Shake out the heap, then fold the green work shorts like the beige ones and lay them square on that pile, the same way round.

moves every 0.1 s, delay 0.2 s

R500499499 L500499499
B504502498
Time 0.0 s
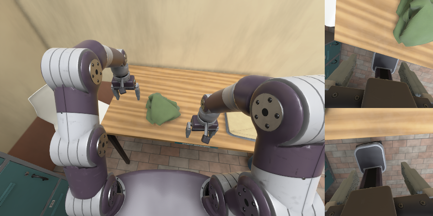C554 R541651322500600501600500500094e546541276 L456640367500600500600500500094e454549306

B516506492
B531512484
B543516477
B550519473
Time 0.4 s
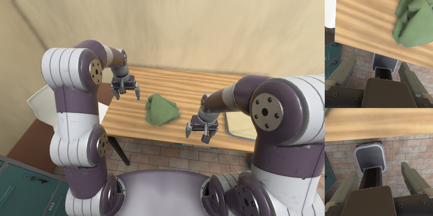C553 R541651323500600501600500500094e545541277 L456639368500600501600500500094e454549306

B552519473
B548518475
B538514480
B523509488
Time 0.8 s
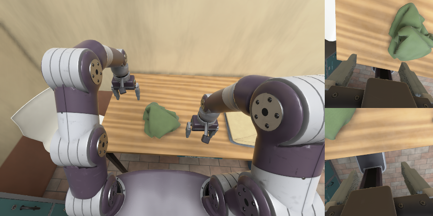C554 R541651321500600500600500500094e546541275 L457640366500600500600500500094e455549305

hold
hold
hold
hold
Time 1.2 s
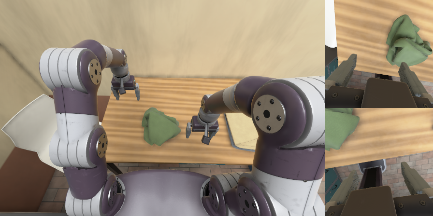C554 R541651321500600501600500500094e546541275 L457640366500600500600500500094e454549305

hold
hold
hold
hold
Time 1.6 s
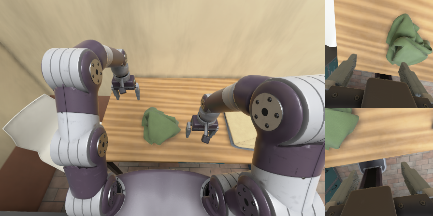C554 R541651322500600500600500500094e546541276 L457640367500600500600500500094e454549306

hold
hold
R491504502500500500497
R481508505500500500492e492503515
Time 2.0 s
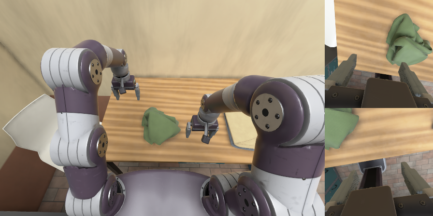C554 R541651322500600501600500500094e546541277 L456640367500600500600500500094e454549307

R470513507e487504523 Le500499501
R463516509500500500494
R458519510
R457520511500500501495
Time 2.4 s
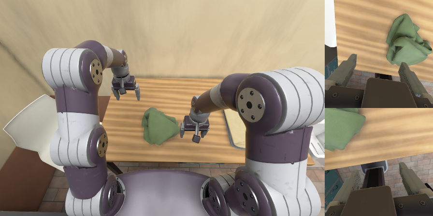C554 R528658325501600500600499500080e540544285 L456640367500600500600500500094e454549307

R458522511
R461525511501499501496
R466530511
R471535511500500501497
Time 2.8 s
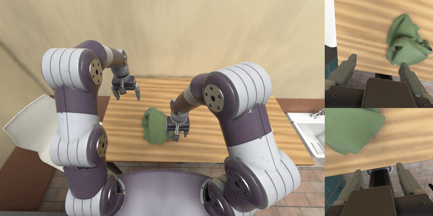C554 R513666329501600500600499500071e529551295 L457640367500600500600500500094e454549306

R474538510
R477538510
R482531508
R487523506
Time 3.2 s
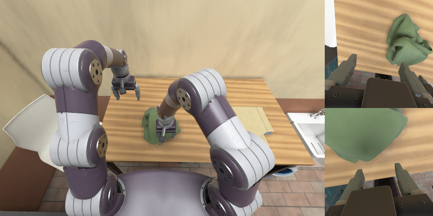C554 R501682334501600499600499500068e519564305 L457640367500600500600500500094e454549306

R493512503
R498504500501500501497
hold
hold
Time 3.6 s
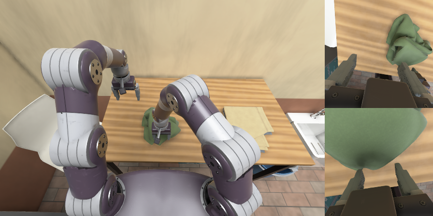C554 R498688335501600499600499500067e515570308 L457640367500600500600500500094e454549306

hold
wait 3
R501498499
hold
hold
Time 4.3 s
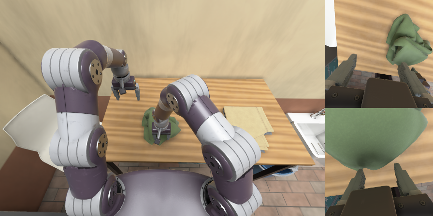C554 R498688336500600500600500500065e515569308 L457640367500600500600500500094e454549306

hold
R499510499
R498520499
R498525499
R499523499
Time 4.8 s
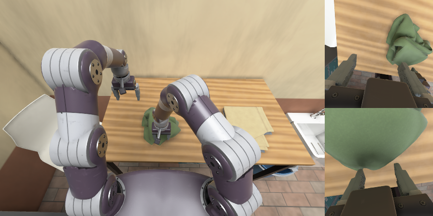C554 R497692336500600499600500500065e514573310 L457640367500600500600500500094e454549306

R499514499
hold
hold
hold
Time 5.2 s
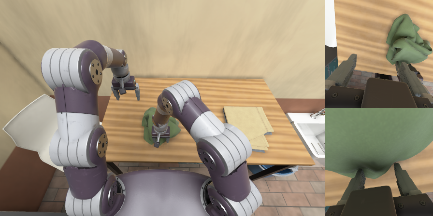C554 R497699335500600499600500500065e512578312 L457640367500600500600500500094e454549306

hold
R501500499
R501502499
R501504499
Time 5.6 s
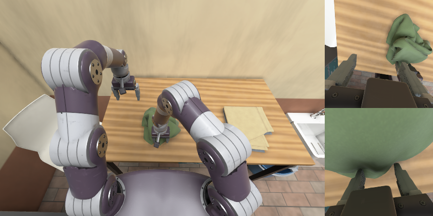C554 R497699335500600500600500500065e512578312 L457640367500600500600500500094e454549306

R500505500
R500506500
R500506499
R501505498
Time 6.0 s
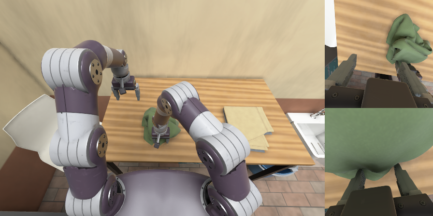C554 R497701336500600500600500500065e512580313 L457640367500600500600500500094e454549306

R501499499
hold
hold
hold
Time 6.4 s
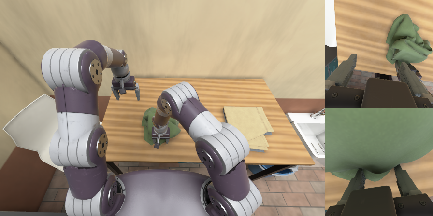C554 R497701336500600500600500500065e512580313 L457640367500600500600500500094e454549306

hold
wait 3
R501500499500500500490
hold
R501501498
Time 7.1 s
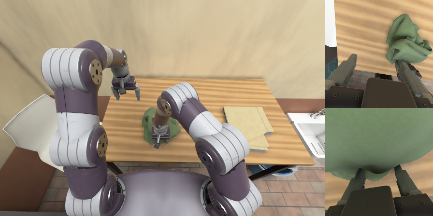C554 R497701336500600500600500500063e512580313 L457640367500600500600500500094e454549306

hold
R501501499500500500490
R501501499500500500490
hold
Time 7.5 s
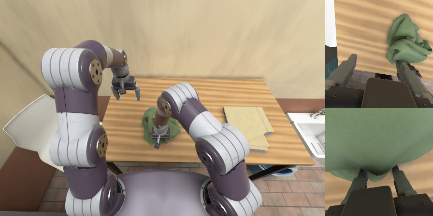C554 R497702336500600500600500500045e512580313 L457640367500600500600500500094e454549306

hold
R500501499500500500490
R500501499500500500490
hold
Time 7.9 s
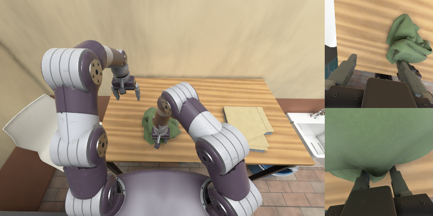C554 R497702336499600500600501500036e512580313 L457640367500600500600500500094e454549306

hold
R501501499500500499490
R501501499500500499490
R500501499500500500490
hold
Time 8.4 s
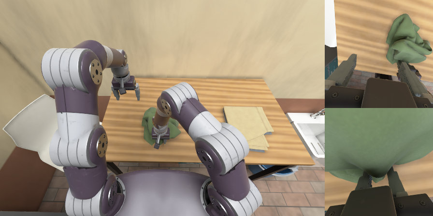C554 R497702336500600500600500500027e512580313 L457640367500600500600500500094e454549306

R501501499500500500490
R501501499500500500490
hold
hold
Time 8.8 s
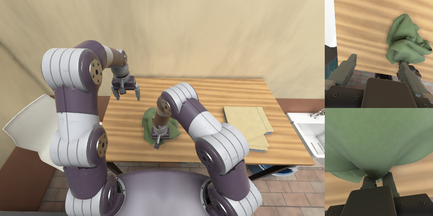C554 R497702336500600500600500500018e512580313 L457640367500600500600500500094e454549306

R501501499500500500491
hold
R501501499500500500494
R501501499500500500494
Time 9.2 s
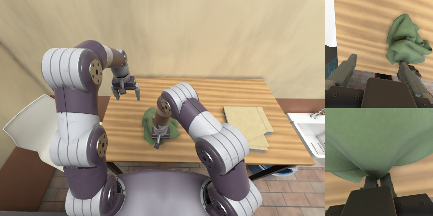C554 R497702336500600500600500500012e512580313 L457640367500600500600500500094e454549306

hold
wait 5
R502491502502499500500 L498498496502501500500
R503478506504498500500 L494497493504503500500
R504464511506497500500 L491496488506505500500
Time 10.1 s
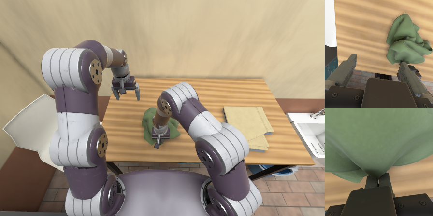C554 R497701336500600501600500500007e512579312 L456640366500600501600500499094e454549305

R505455513507496500500 L489496486507506500500
R506450515508496500500 L488495485507506500500
R507448516508496500500 L488496485508506499500
R506448516510496500500 L489497486507506499500
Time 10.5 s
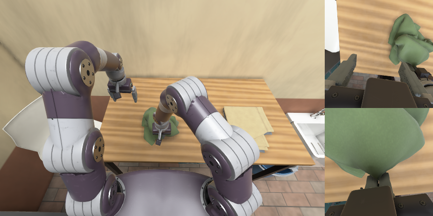C554 R499684341499599511600501506007e518566306 L452639362501599511600500491094e452544298

R506447516512497500500 L491498486507506499500
R506447516513498501500 L493500486507506499500
R507447516514498501500 L495501486507505499500
R507447516515497501500 L496501487506505498500
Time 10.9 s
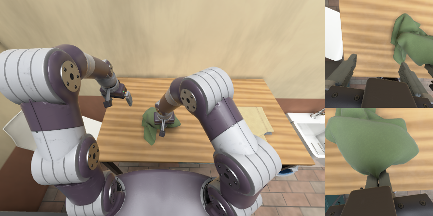C554 R501662348497596526599501510007e526553295 L447639356505598521598499483094e450540289

R507446516516498502500 L497502487506506498500
R507446515516498502500 L497502488507506498500
R506446515516498502500 L496502487507506498500
R506446515515498502500 L496502487506506498500
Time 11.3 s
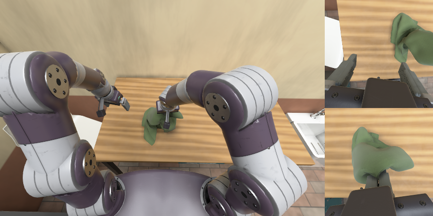C554 R504643354493589544599501513007e535544282 L446640352509595529597499475094e449538283

R507445515515498502500e515486475 L497502487506506498500
R507445515516498501500e513485478 L497502487507506498500
R506446514516498502500e511486479 L496501487507505498500
R506445514516498502500e511490480 L496502486506506498500
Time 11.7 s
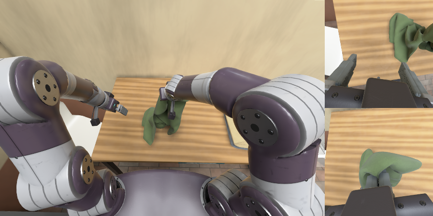C554 R506620361488577562599501517007e541539272 L444641347514592537594498467094e448538279

R507444514516498502500e510492480 L497502487506506498500
R507444512515498502500e509494481 L499503488506506498500
R506443511515498503500e509496482 L500503489506505498500e498502495
R506443510516499503500e508497484 L501504490505505498500e497501498
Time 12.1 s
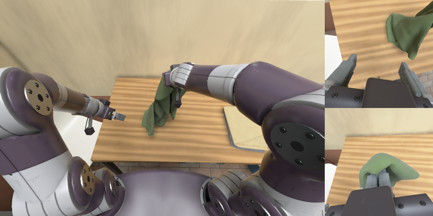C554 R508598367484561577598500520007e546535264 L442642342520587544591499460094e447540274

R506442509516499503500e507498485 L502505491504505498500e496503500
R506442509516499504500e506499487 L503505492504505498500e496504501
R505441508516499504500e504500489 L503505491504505498500e495504502
R505440507516499504500e503501491 L504506491504505497500e494504502
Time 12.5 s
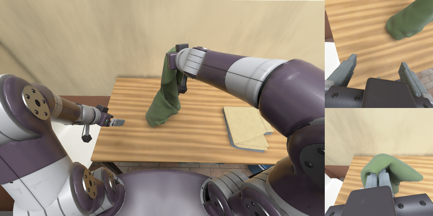C554 R511573371479540589597500522007e548534258 L443645338527583549588499452094e446541273

R506440507516500503500e502501493 L504506491505505497500e493505503
R506441507516500503500e501501496 L503505492505505497500e493504504
R506441507516499504500e500501498 L503505492504505497500e492504505
R505439506516499504500e499503500 L503505491504505497500
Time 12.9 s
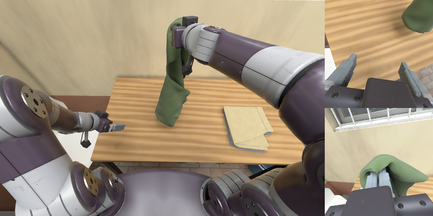C554 R512552374478522595597500523007e549534255 L444647335533579552584499446094e443542275

R505441505515499504500 L503505491504505498500
R504451503513499503500 L502504493503504498500
R503461502511500502500 L502503495502503498500
R502468501509500502500e498503505 L502502495502503499500
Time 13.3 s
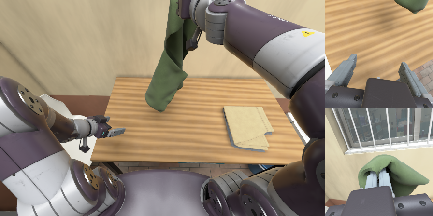C554 R514528377475501597597500525007e549535256 L446648331540575553580499440094e440544275

R501469502508499502500e499499505 L502502495502502499500
R501468502509499502500e498500507 L502502495502502499500
R501470501508500502500e498502507 L502503496502502499500
R500481500505500502500e499502504 L501501497
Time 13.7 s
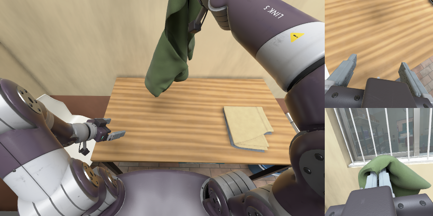C554 R516516379475490596597500525007e548536258 L446650329544572554578500437094e438546276

R500493499 L501500498501501499500
hold
R500499499501500500500 L500499500500500500500
R500499499
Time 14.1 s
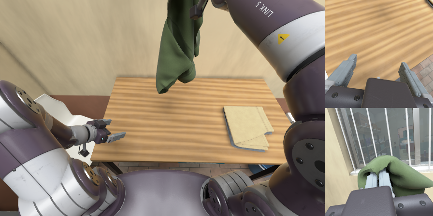C554 R516509379475484596597500525007e548536259 L446650329546570555577500436094e437546276

R500498499501500500500
hold
hold
hold
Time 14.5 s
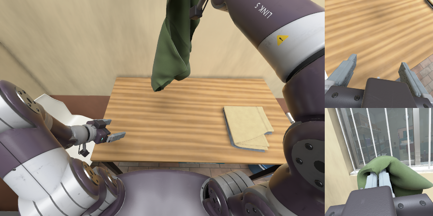C554 R516509379475483595597500525007e548536260 L446650329545571554577500436094e437546276

L501499498
hold
hold
hold
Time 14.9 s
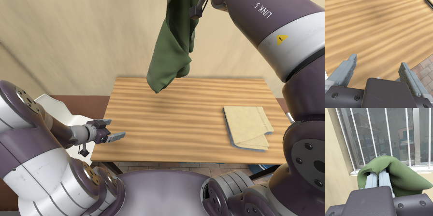C554 R516509379475483595597500525007e548536260 L446650329545571554577500436094e438546276

hold
hold
hold
hold
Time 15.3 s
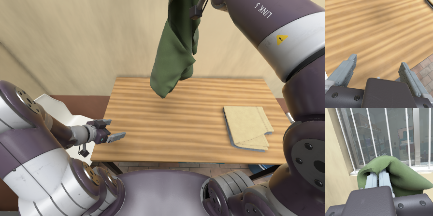C554 R516509379475483595597500525007e548536260 L446650329545571554577500436094e438546276

hold
hold
hold
hold
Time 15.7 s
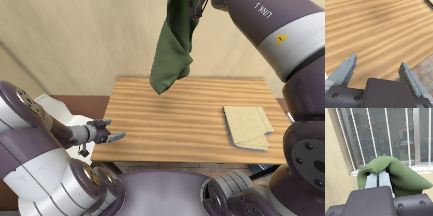C554 R516509379475483595597500525007e548536260 L446650329545571554577500436094e438546276

hold
hold
hold
hold
